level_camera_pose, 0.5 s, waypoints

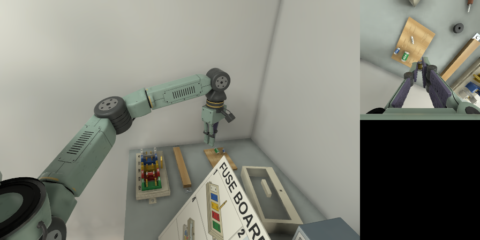R 132 427 651, 0 100 0, -74 0 -67, 9. Base. Camera 524, 1 46 89, 100 -2 0
R533607413500600500426500433009 B500500500

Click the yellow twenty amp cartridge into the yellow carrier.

R501603400500600500473500404000
